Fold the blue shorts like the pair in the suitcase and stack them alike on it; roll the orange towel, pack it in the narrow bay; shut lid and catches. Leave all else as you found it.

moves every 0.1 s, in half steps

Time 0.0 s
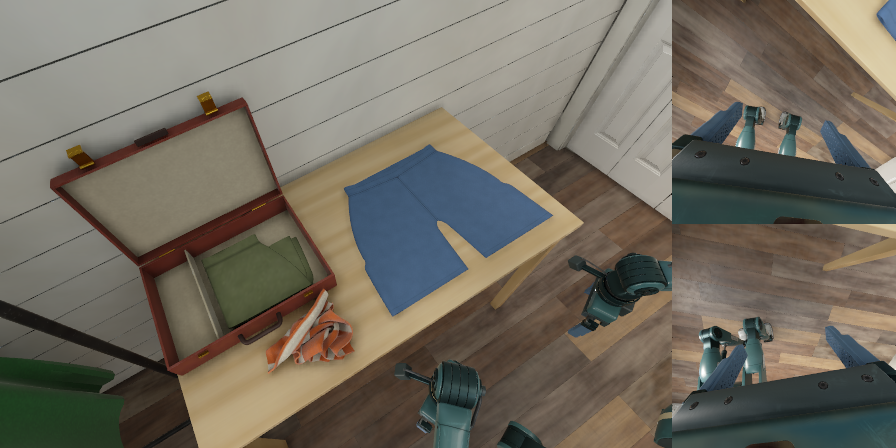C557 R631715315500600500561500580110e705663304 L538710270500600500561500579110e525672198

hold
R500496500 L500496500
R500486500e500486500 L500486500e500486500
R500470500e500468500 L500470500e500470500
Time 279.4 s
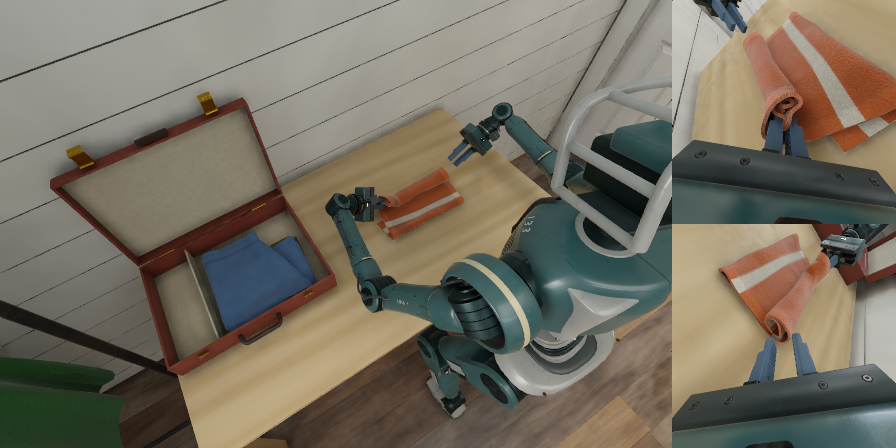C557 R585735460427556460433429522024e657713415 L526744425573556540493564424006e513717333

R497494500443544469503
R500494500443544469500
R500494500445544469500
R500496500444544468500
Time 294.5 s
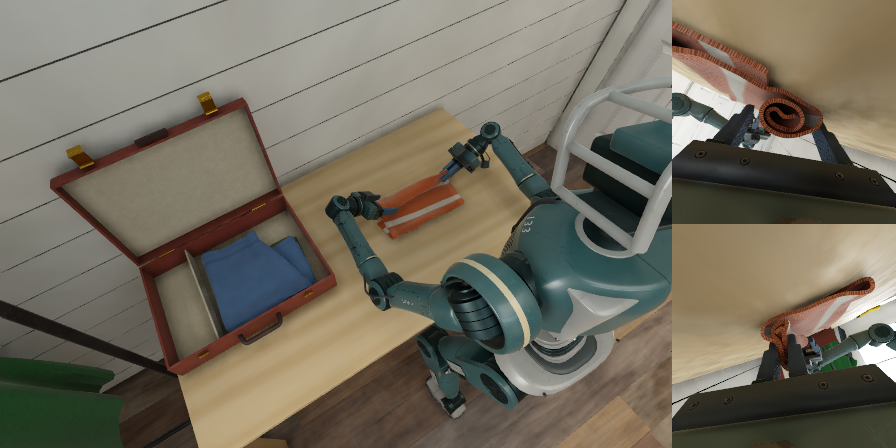C557 R574743449425553459535479409011e644723402 L526745425575553541442521579080e518719336

hold
hold
L500500500500500500494
hold
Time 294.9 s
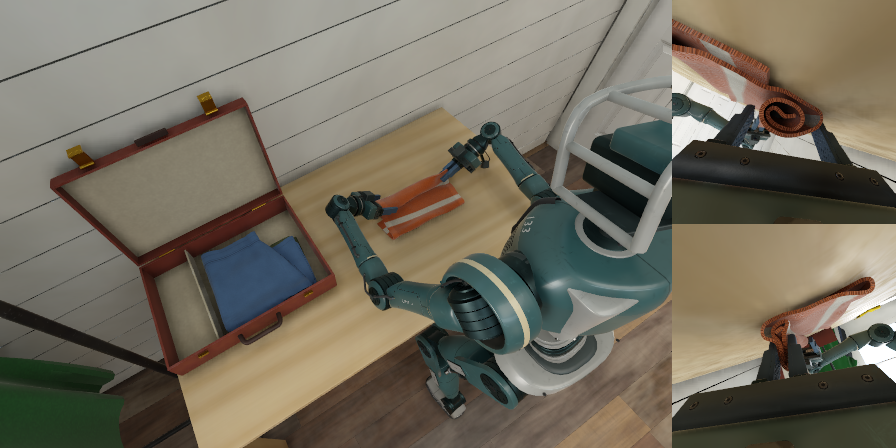C557 R574743449425553459535479409011e644723402 L526745425574553540442522579075e518719336

L500500503
L500500503500500500495
hold
hold
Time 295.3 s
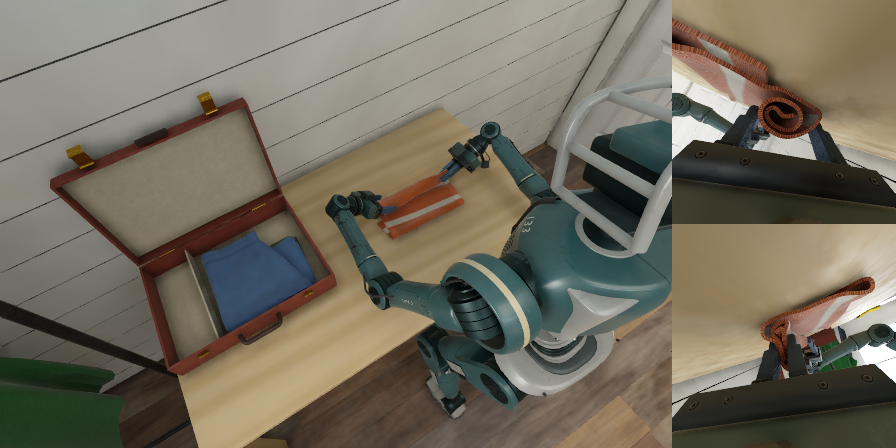C557 R574743449425553459535479409011e644723402 L526745425574553540442522579069e518719336

L500500500500500500494
hold
L500500500500500500496
hold
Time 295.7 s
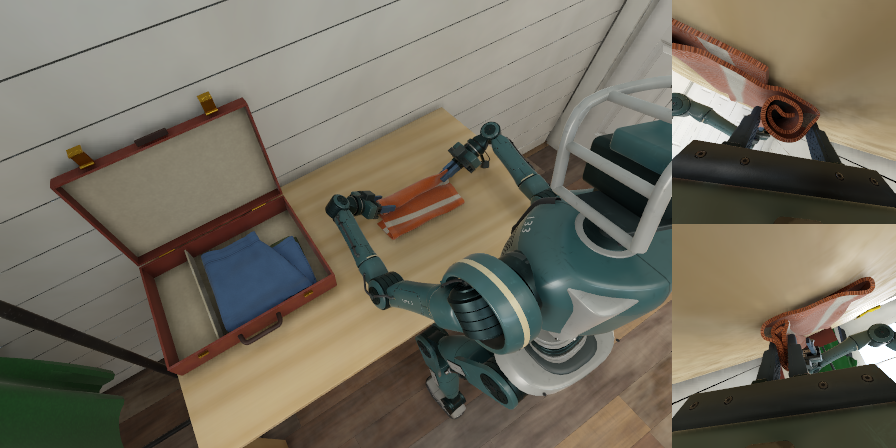C557 R574743449425553459535479409011e644723402 L526745425574553540442522579060e518719336

hold
hold
L500500500500500500494
hold
L499500501500500500495
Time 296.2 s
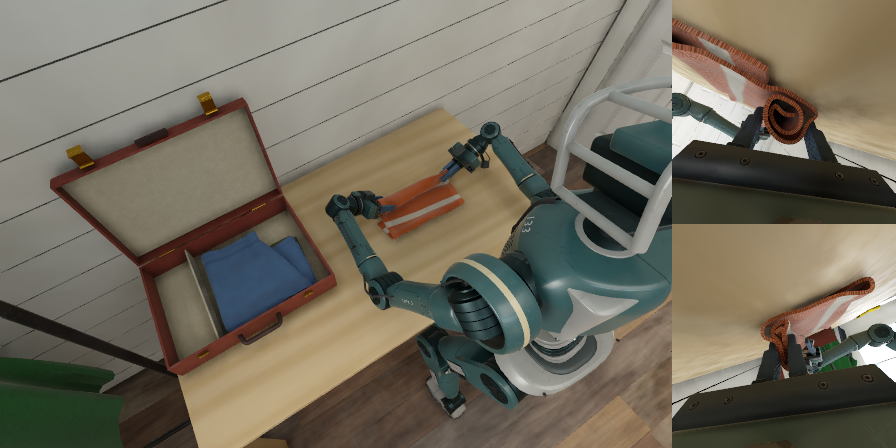C557 R574743449425553459535479409011e644723402 L526745425574553540442522579049e518719336

hold
hold
hold
L500500500500500500494
hold
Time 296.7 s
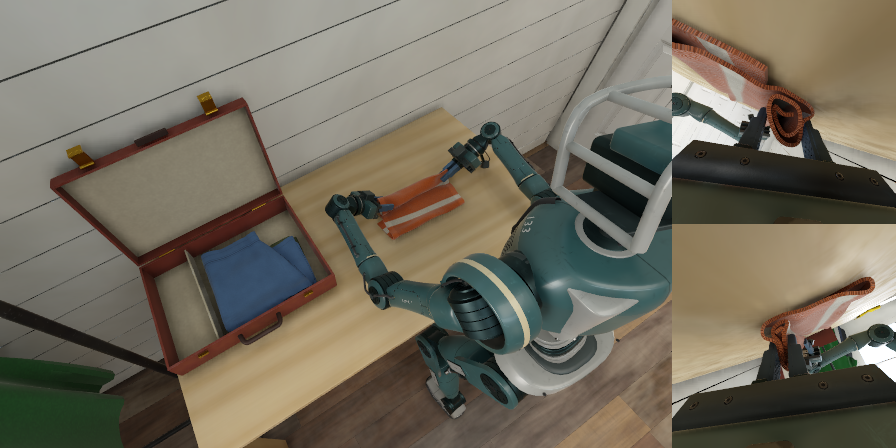C557 R574743449425553459535479409011e644723402 L526745426574553540442522579043e518719336

L500500500500500500496
hold
hold
hold
L500500500500500500494
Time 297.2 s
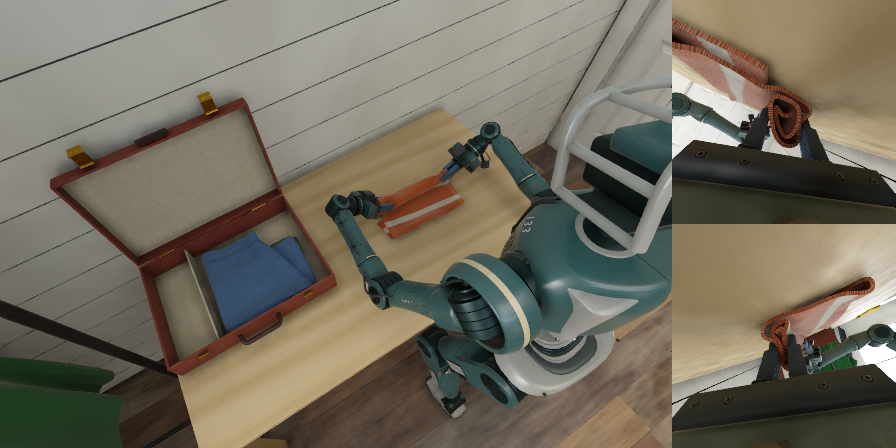C557 R574743449425553459535479409011e644723402 L526745426574553540442522579039e518719336

hold
L500500500500500500495
hold
hold
hold
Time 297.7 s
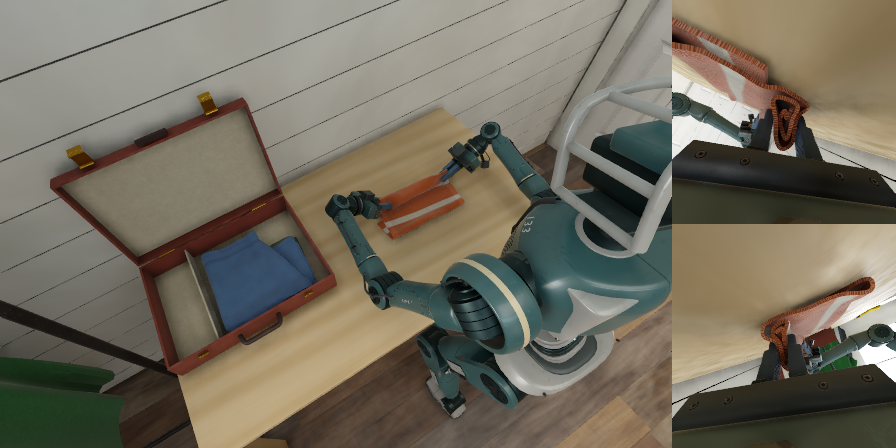C557 R574743449425553459535479409011e644723402 L526745426574553540442522579028e518719336

L499500501500500500494
hold
L500500500500500500495
hold
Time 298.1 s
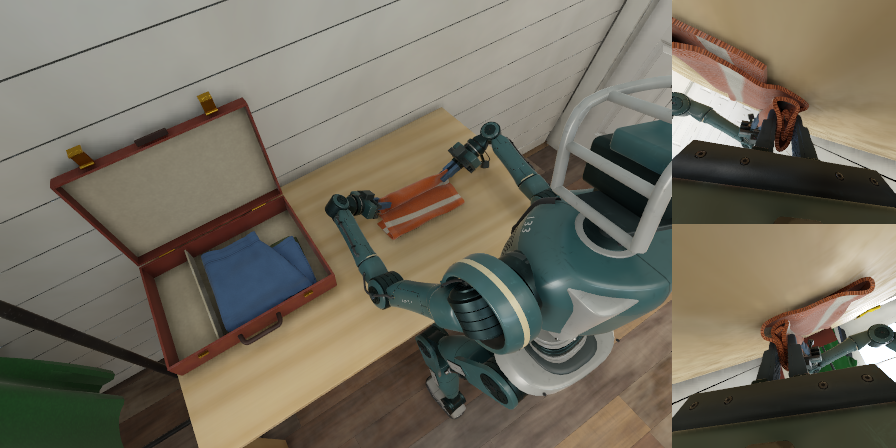C557 R574743449425553459535479409011e644723402 L526744426574553540442522579020e518719336

hold
L499500501500500500494
hold
L500500500500500500494
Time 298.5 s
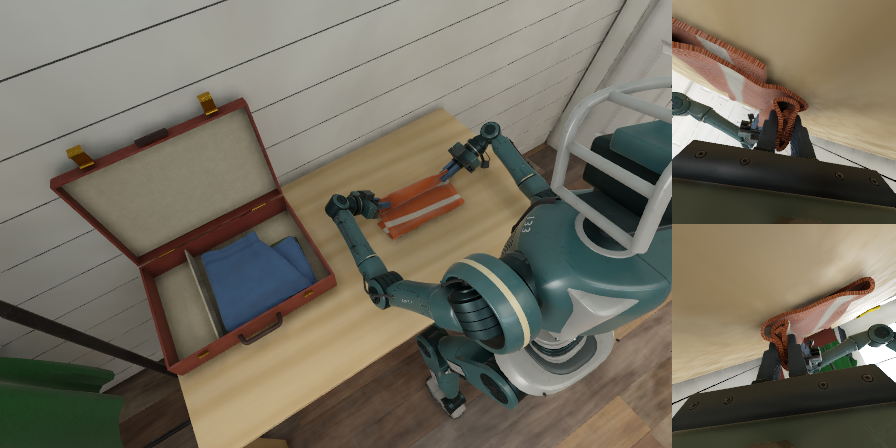C557 R574743449425553459535479409011e644723402 L526744426574553540442522579018e518718336

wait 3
L500500500500500500494
hold
hold
R501492501497500503500 L500492500501500496500
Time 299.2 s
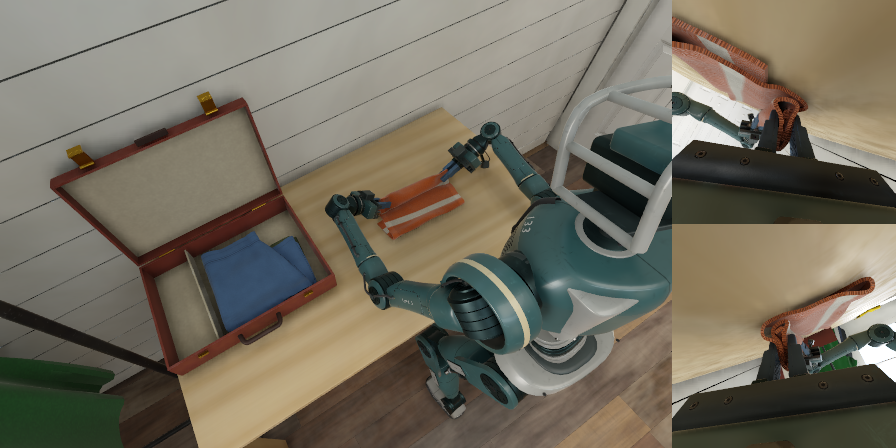C557 R574743448425553459535479409011e644723402 L526744426575553541442522578016e518719336

R503484500494500508500 L500484497506500492500
R503476500494500511500 L500476494506500489500
R501474499494500511500 L500472494506502489500
R500468500494500511500 L501468496506502489500
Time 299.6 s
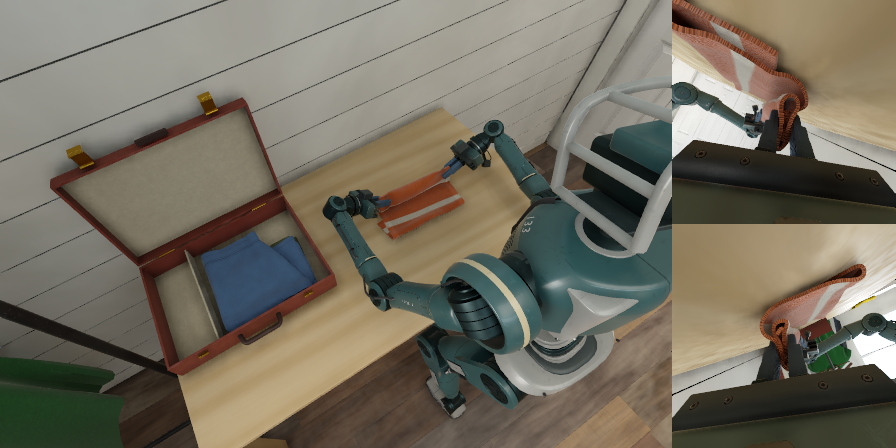C557 R575738448422545457536477410011e644723402 L526739425578545542444523579016e518719335

R500468500494498511500 L503468494509500489500
R503464500498498513500 L504464493510502490500
R503462497501496516500e513498504 L503460492513504493500
R503458497504496516500e521498507 L504456490514506495500
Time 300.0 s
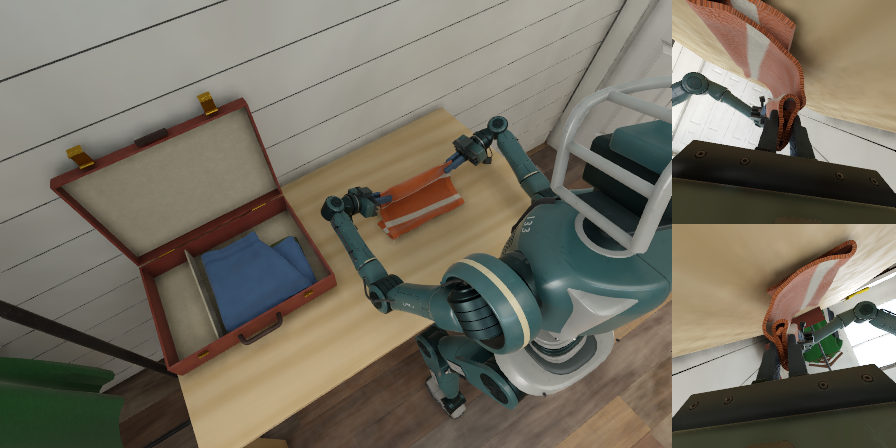C557 R575730448418537456540480410011e644723402 L526731423581537545446520582016e518720334

R504456496504494516500e517498506 L504456490516506496500
R504452493504496516500e515500505 L506452489516504496500
R504448493505496517500e518498505 L507448487516504496500
R507444490505496517500e515498505 L506444486517504495500
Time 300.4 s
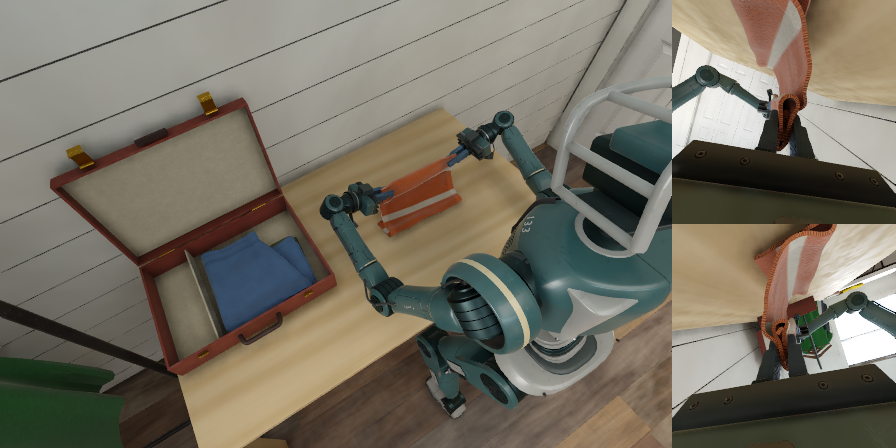C557 R576720447416529454544488411011e648722403 L528721421584530546449511585016e519721333

R507440490504496516500e517498506 L507442487516504493500
R506438489504496516500e520496506 L507438485514504495500
R507434487505496517500e514496506 L509434483516504496500
R509430486505498517500e503498503 L510432482516504496500
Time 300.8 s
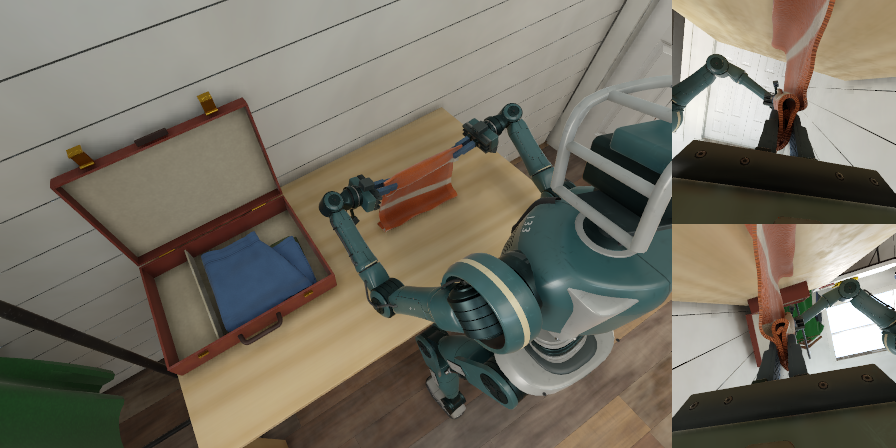C557 R577706444414522453547496412011e652722405 L529708418586522547451503587016e519721332

R507432487504498516500 L509434483514504495500
R504458493 L506458489510502496500
R503484497501498504500 L501484496
hold
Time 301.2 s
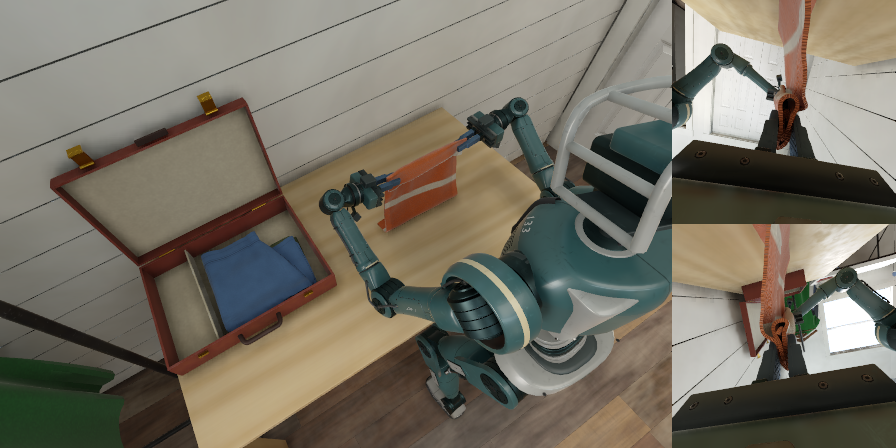C557 R578699442414518453548500412011e651721405 L531700416586517547452500588016e520722332

hold
hold
hold
hold
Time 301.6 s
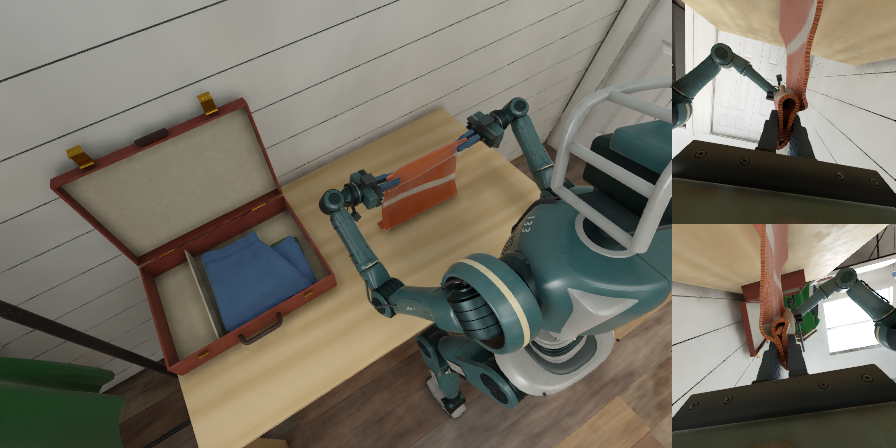C557 R578699442414518453548500412011e651721405 L531700416587517547452500588016e520722332

hold
hold
hold
hold
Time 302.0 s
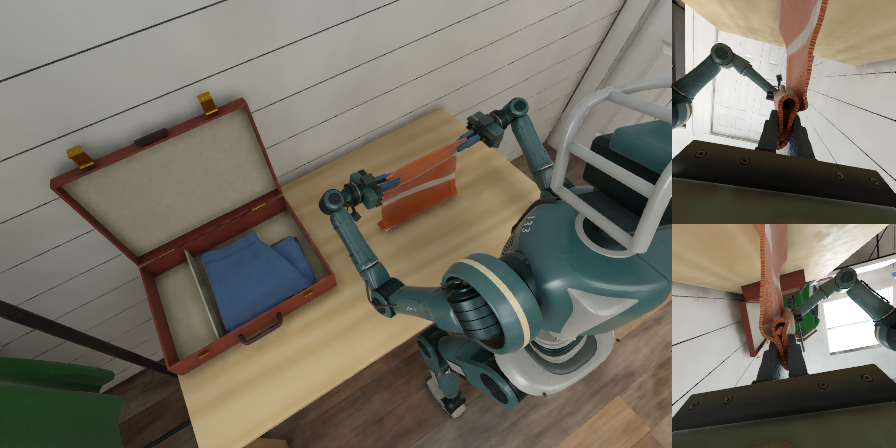C557 R578699442414518453548500412011e651721405 L531700416587517547452500588016e520722332

hold
hold
hold
hold
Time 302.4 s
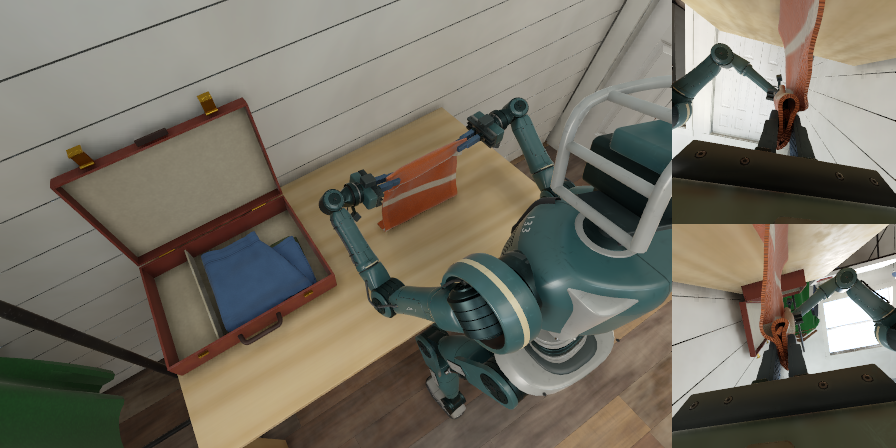C557 R578699442414518453548500412011e651721405 L531700416586517547452500588016e520722332

hold
hold
hold
hold
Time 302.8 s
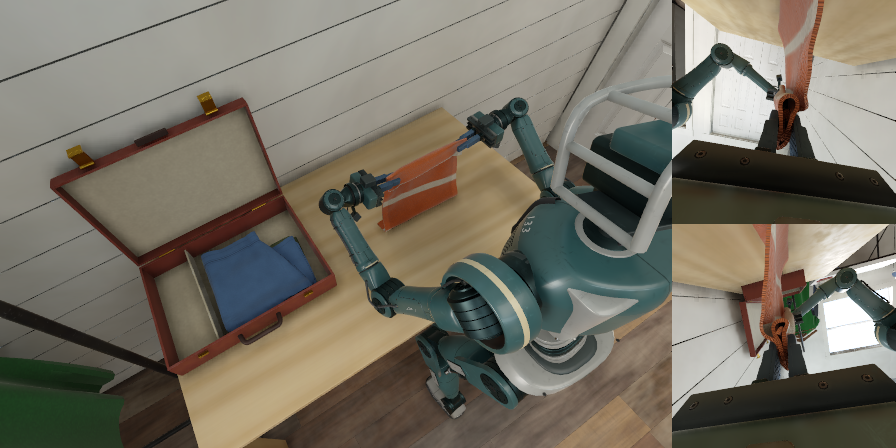C557 R578699442414518453548500412011e651721405 L531700416586517547452500588016e520722332

hold
hold
hold
hold
hold
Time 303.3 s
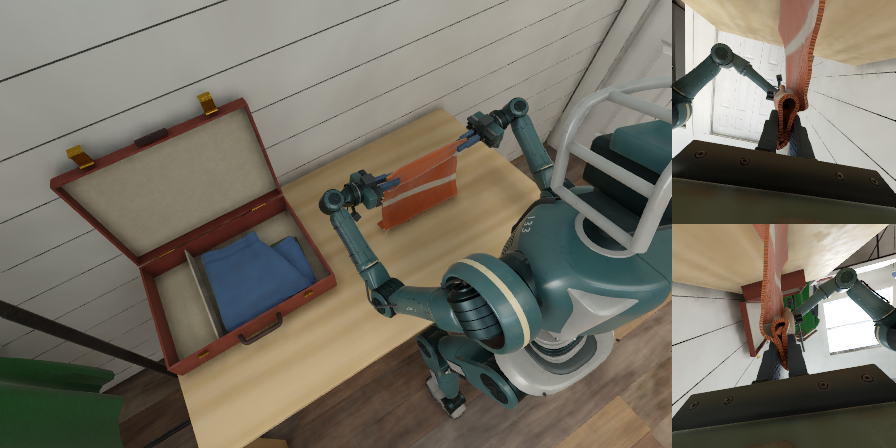C557 R578699442414518453548500412011e651721405 L531700416586517547452500588016e520722332

hold
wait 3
R500500500520496514500 L499498499520504509500
R501498499539492526500 L500498497539508518500
R503498497546492531500 L501498496549508522504
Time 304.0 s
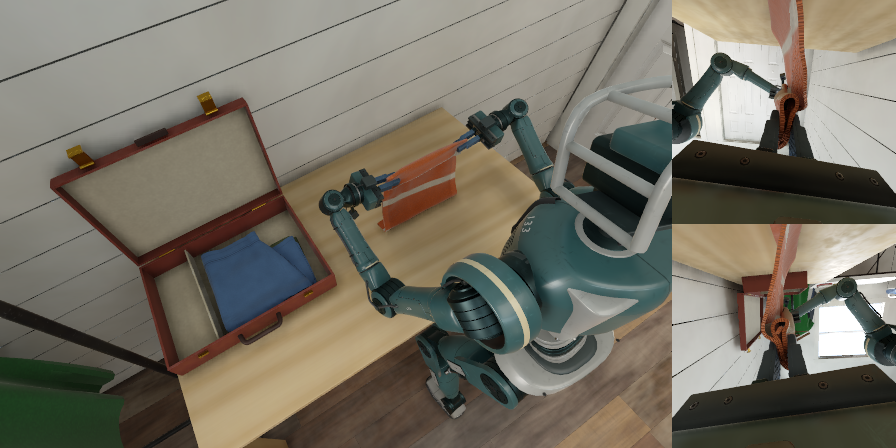C557 R578699442413516453550521416011e651722404 L531700415587516547456480588013e520722332

R503498497546492531500 L501498496549508522504
R501500499548492532500 L500498497549508522500
R501500499548492532500 L500498497551508521504
R503498497548492532500 L501500499551508521500
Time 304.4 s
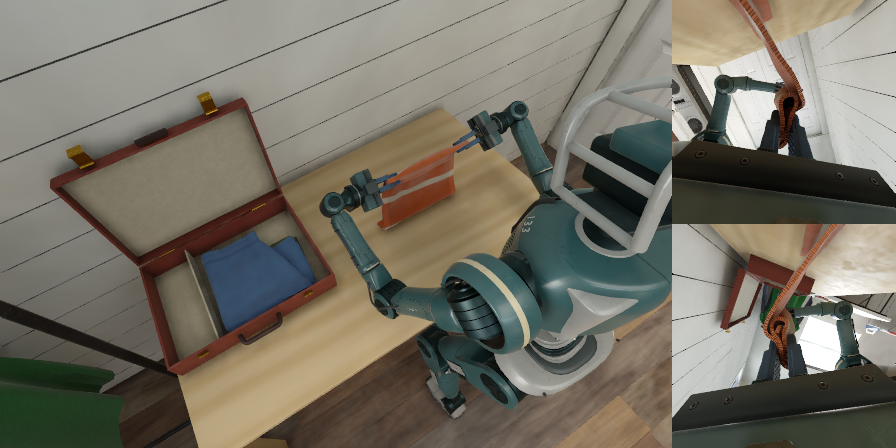C557 R578699442413512453545558432011e650723403 L531700415587512548466444576012e521723332

R503498497548492532500 L500500497550506524500
R503500497552492531500 L501500496552506525500
R501502499555492531500e516500502 L501500496552506528500
R504500499557494531500 L500500497553506529500
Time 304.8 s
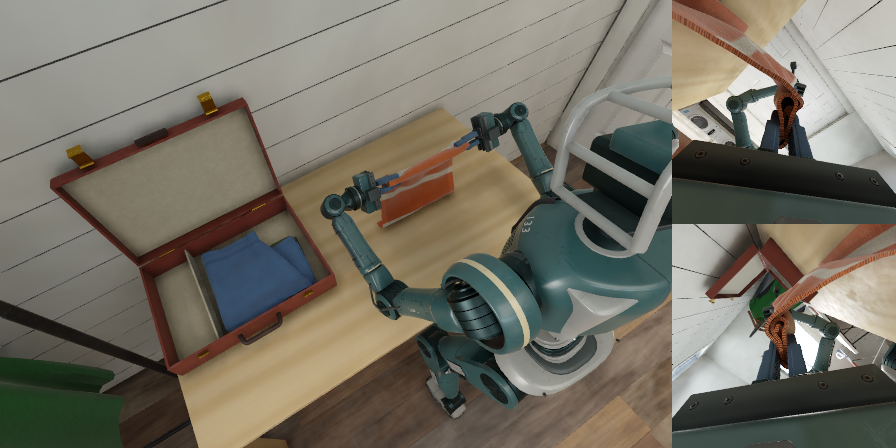C557 R579699441413510452531587462011e651723402 L532700414587511548482416551012e522724331

R504500499557494531500 L500500497555506531500
R503500497557492531500 L500500497555508531500
R501502499557492531500 L499500496555508531500
R503502500557492531500 L500500497555506531500
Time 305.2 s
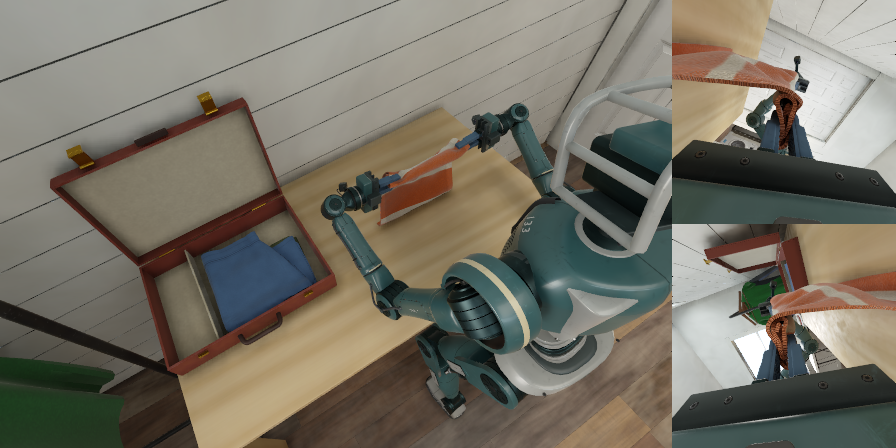C557 R579699441413510452511599502011e651724402 L532700414587510548504401514012e523724331

R504502499557492531500 L500502497555506531500
R504500499557492531500 L500502497555506531500
R504502499557492531500 L499502496553506529500e508502503
R504502499559492532500 L499502496553506529500
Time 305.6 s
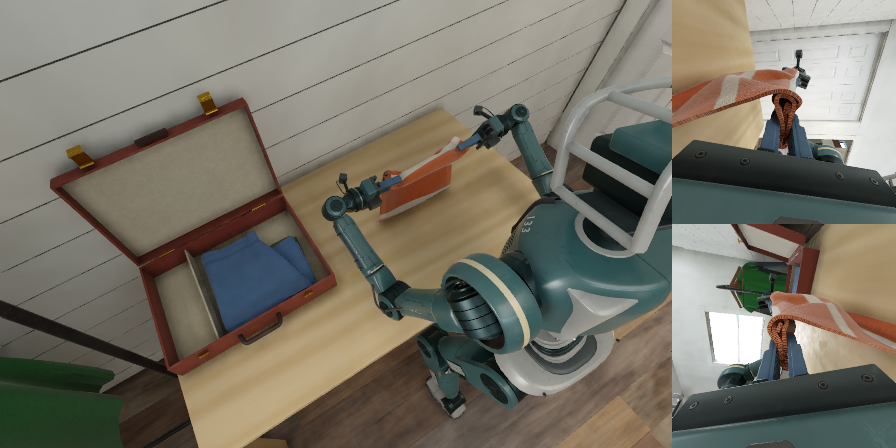C557 R579699440413510452487590542011e651724401 L532700414587510548524406476012e524725331

R504504499559494532500 L500502497555508531500
R504504499557494531500 L499502496555508531500
R504504499557492531500e517500503 L500502494555506531500
R504504499557492531500 L500504494555506531500
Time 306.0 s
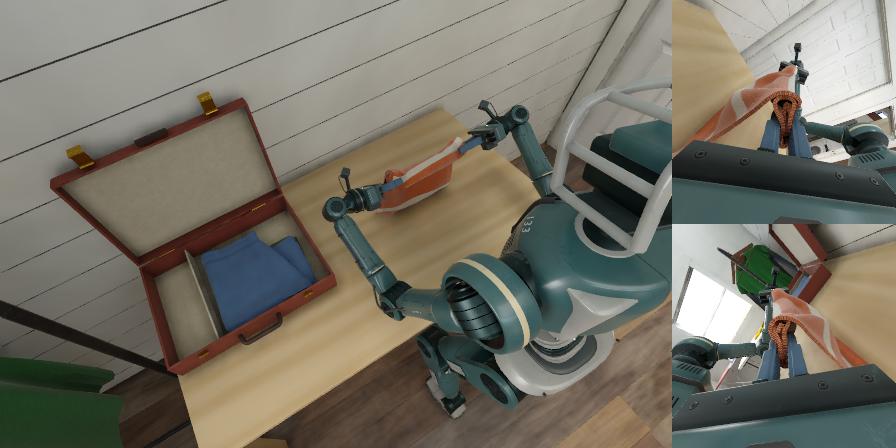C557 R579700439413509452467561572011e652724401 L533701413587510548540430441012e525725331

R504504499557494531500 L499504496555506531500
R504504499559494529500 L499504496553506529500
R504504499559494529500 L499504496553506529500
R504504499557492531500 L499504496555506531504
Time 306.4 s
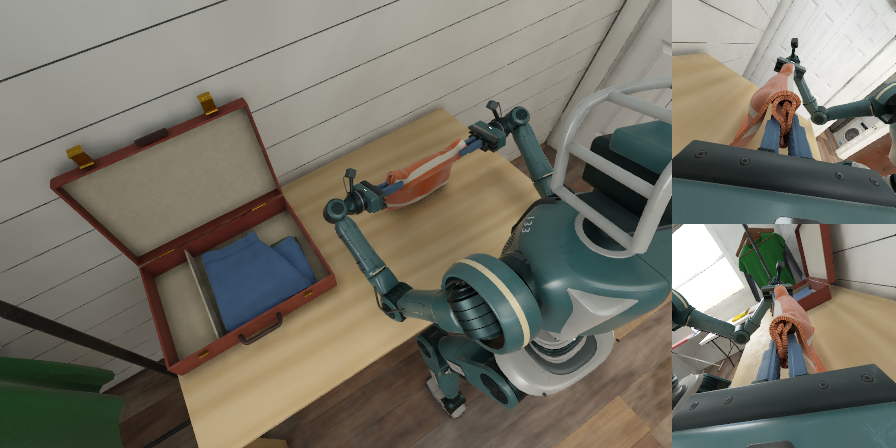C557 R580701439413510452454518587011e652725400 L533702412587510548548467419012e526726331

R504504499557492531500 L499504496553506532500
R504506499559494529500 L499504496553506532500
R504506499559494529500 L499506496555506531500
R503506500557494531500 L499506496555506531500
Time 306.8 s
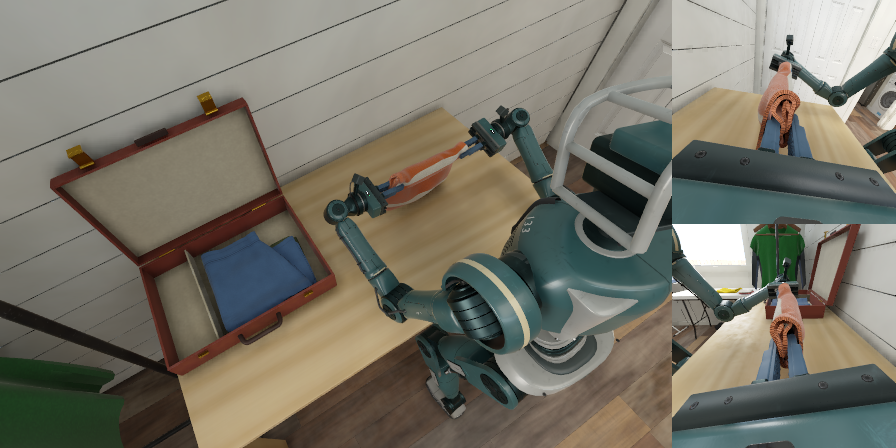C557 R580702438413510452451472582011e652725399 L533703412587510548547511412011e526726330

R503506500557494531500 L499506496553506529500
R504506499557494531500e517500500 L499506496555506531500
R504506499557492531500 L499506496555506531500
R504508499557492531500 L499506496555506531500
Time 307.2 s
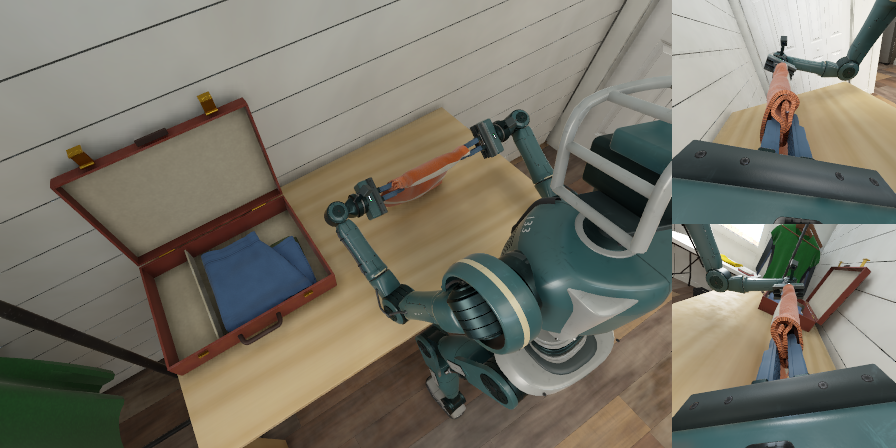C557 R580703438413510451459431560011e654726399 L534704411587510548536553423011e527727329

R503508500557494531500 L499506496553506529500e508502500
R504508499559494529500 L499508496553506529500
R504506499560494531500 L500508497555506531500e493502490
R503506497559494532500 L500508497555506531504e482502481
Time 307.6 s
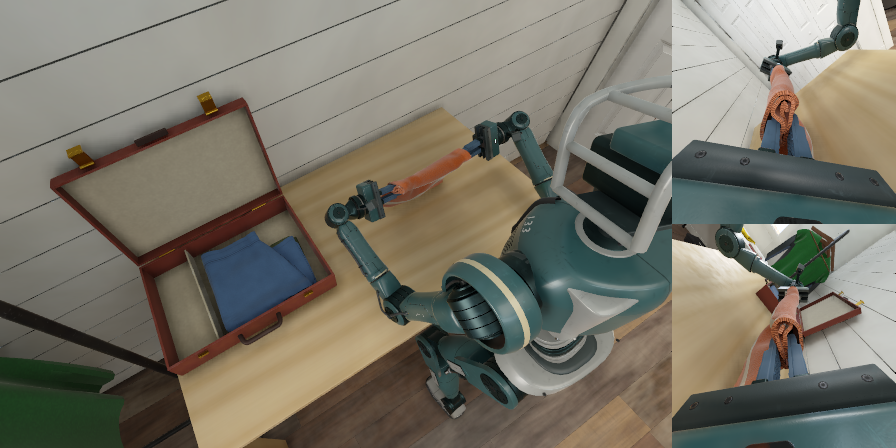C557 R581705437413511452476406524011e653726398 L534706411587510547518584449011e528727329

R501506499553494529500 L499506496550506529500
R501504499534496518500 L500504497532504519500
R501502501
R501502501503500503500
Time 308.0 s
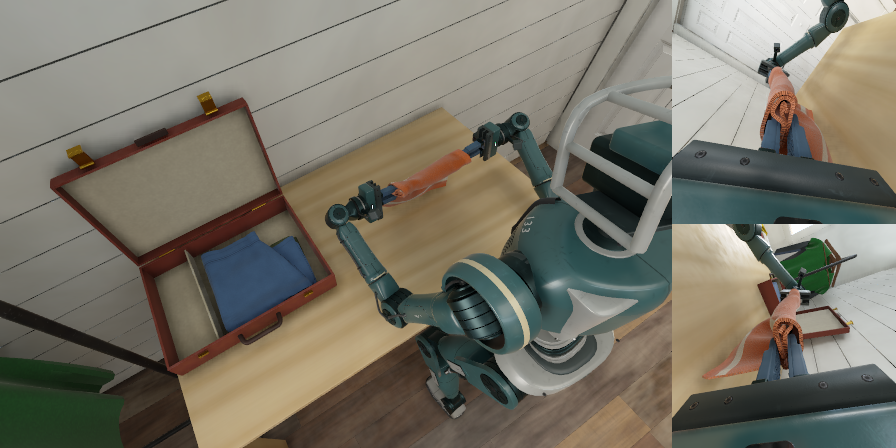C557 R581705437413511452486401504011e653727397 L534706410587511547508593465011e526727327

R501500501501500501500
hold
hold
L499500499503500500500
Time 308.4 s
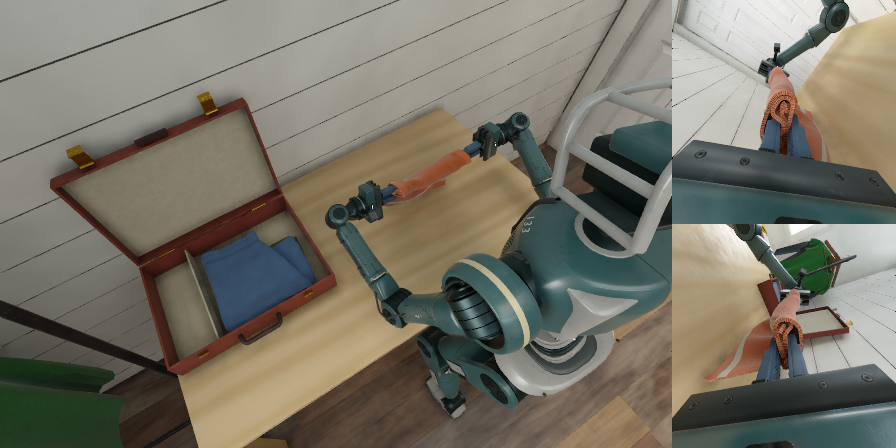C557 R581705437413510452486401504011e653727397 L534707410587510547508593465011e526727327

hold
hold
hold
hold
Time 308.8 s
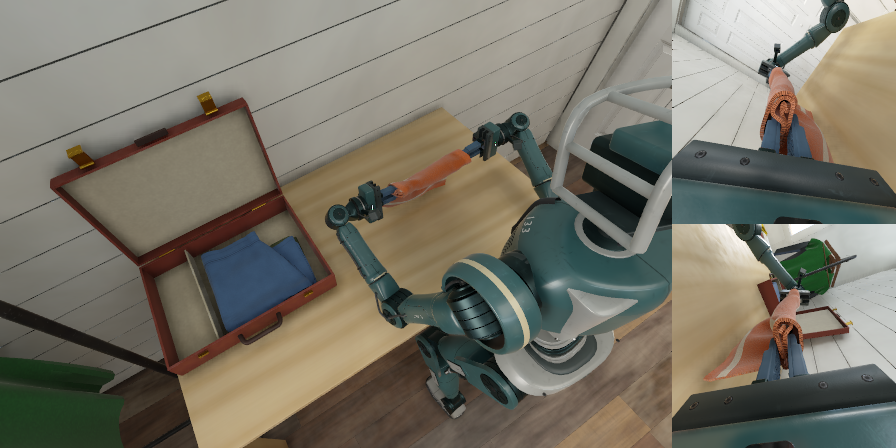C557 R581705437413510452486401504011e653727397 L534707410587510547508594466011e526727327

hold
hold
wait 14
R516504473501500499500 L513504473500500503500
R529510450503500497500 L526510450500500506500
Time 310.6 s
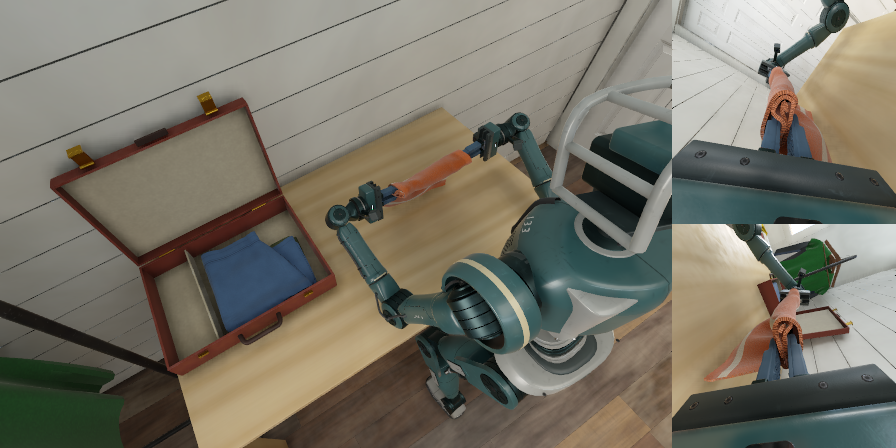C557 R582706435413511452485401504011e654728396 L535707409587511547507594466011e527728325

R529514450503500497500 L526514450
R517516472504500496500 L513518471500502506500
R501524501506500492500 L497524500498502510500
R488530522507498490500 L487528521497500514500
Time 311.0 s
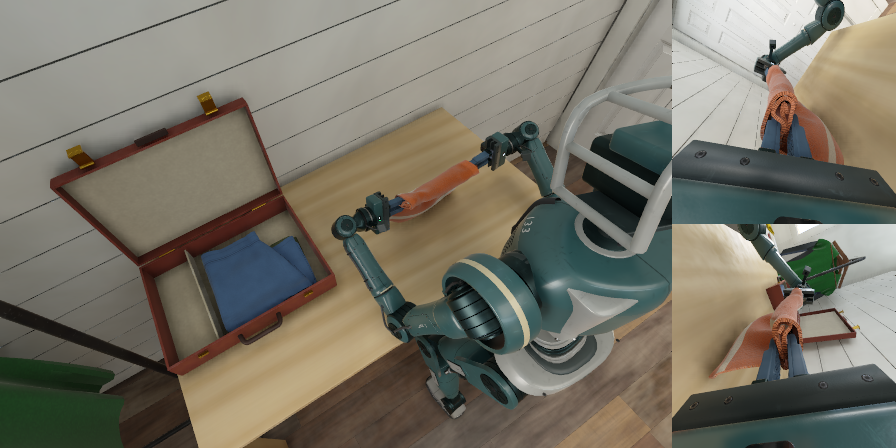C557 R585710429413516452482402501011e658730390 L538711402587515547503594465011e529731319

R479536542509498489500 L477534539497500514500
R474540553510500487500 L471540550495500515500
R471546553512500486500 L471546553494500517500
R474550550513500485500 L471550550494500520500
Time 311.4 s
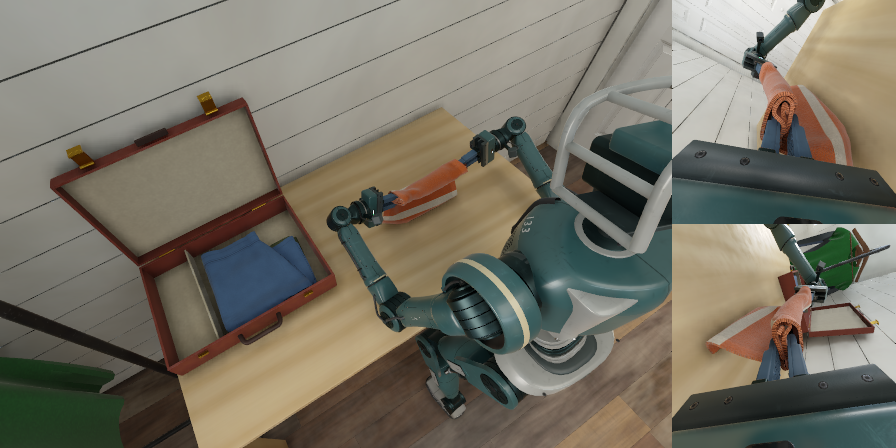C557 R580718438416525453474404495011e655726398 L533719412585525546494592462011e524727325

R475552546514500483500 L472552546494500520500
R479550542514500483500 L475552541491500520500
R484548535512500483500 L480550534493500518500
R487544529509500486500 L483546528494500517500
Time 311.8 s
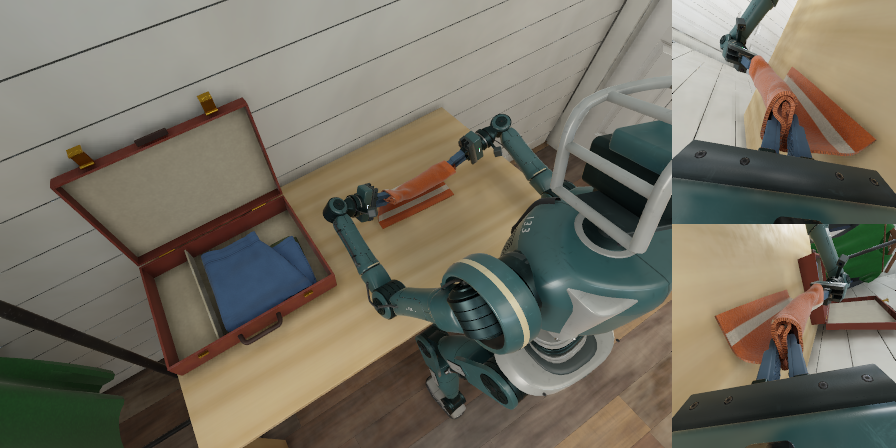C557 R575728447419538455463408487011e652722405 L529729420581538544482589457011e520722332

R488540525509500486500 L485542522495500515500
R491538520509500486500 L487538518493500515500
R493532515509500486500 L490532515493500515500
R496528513507502487500 L491530511494502514500
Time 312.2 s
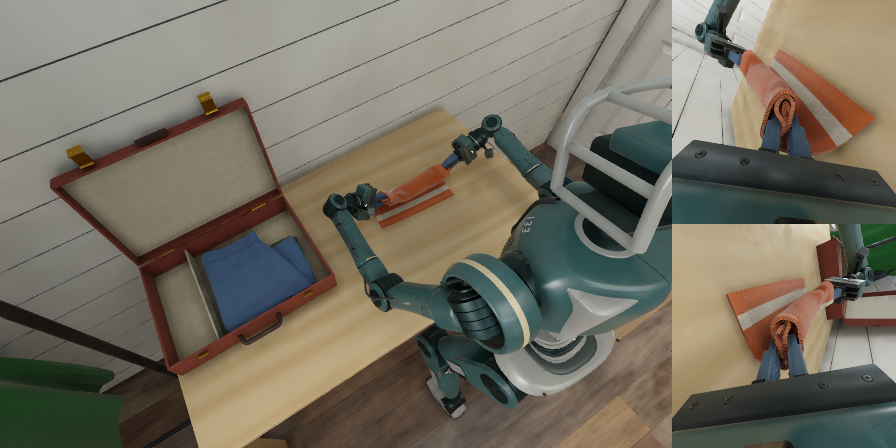C557 R573736451423548457455412482011e650719408 L526738425577548542473585454011e518719336

R497524508506502489500 L494524506496500513500
R500522503504500490500 L497520503496500510500
R500516503504500493500 L499516501496500507500
R500512503504500493500 L497512500496500507500
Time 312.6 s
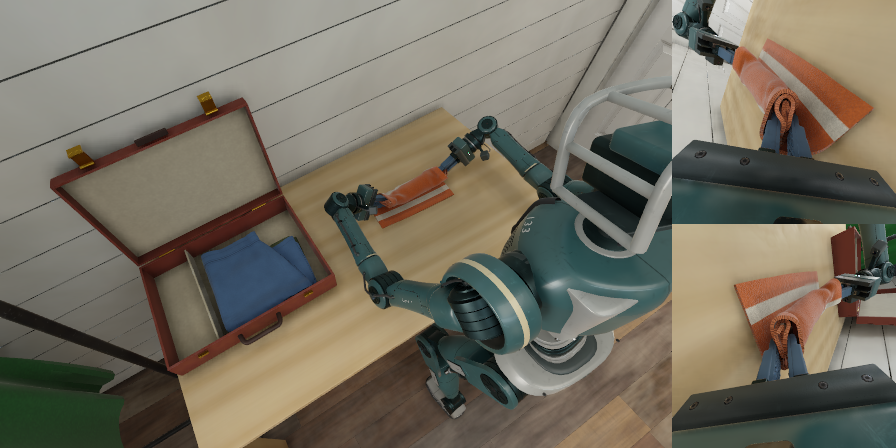C557 R572741452426554459450416480011e649718409 L526742426574554540467581452011e518719337

L497508500
hold
R503500500
hold
R503500500500500500509
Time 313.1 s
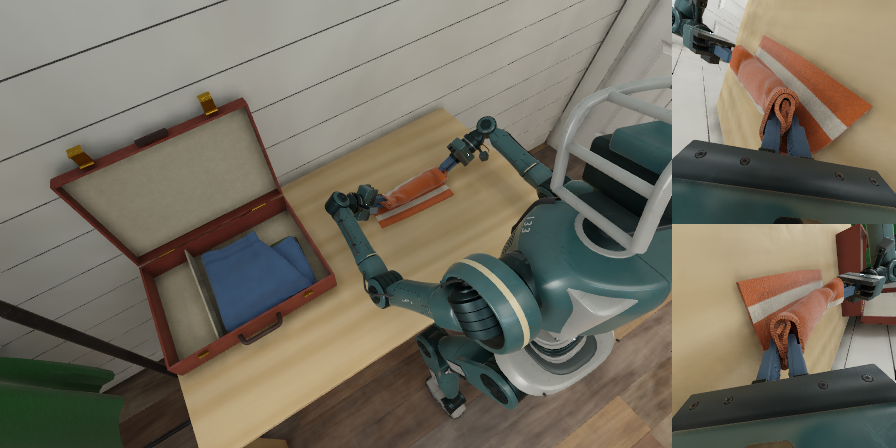C557 R572742453427556460448417479011e649718409 L525743426573555540466580451011e518718337

hold
R501500501501500499510
R501500501501500499508
hold
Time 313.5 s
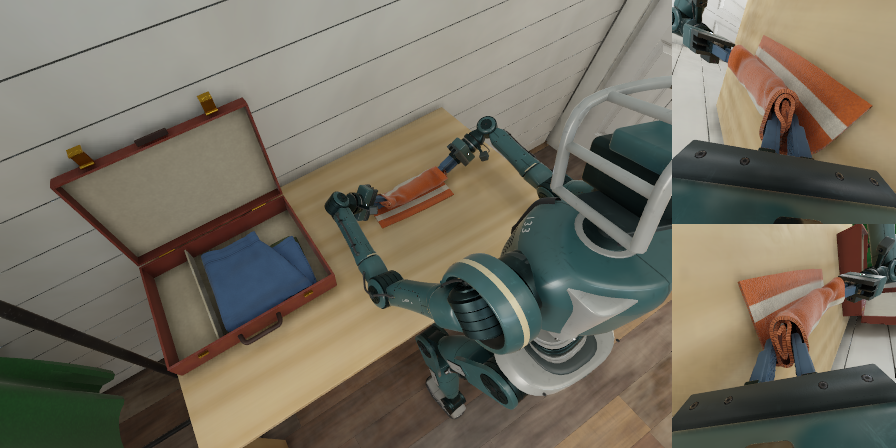C557 R573742453428556460448417478021e649718409 L525743426573555540466580451011e518718337

R503498500
R506498503
R511500506
R514500509
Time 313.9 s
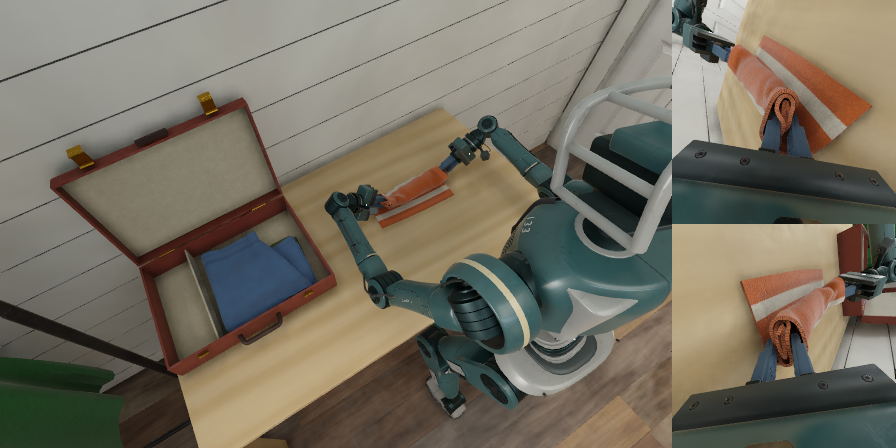C557 R574741453428556460448417478020e650718410 L525743426573555540466580451011e518718337

R518500510
R521500510
R522500512
R524500513
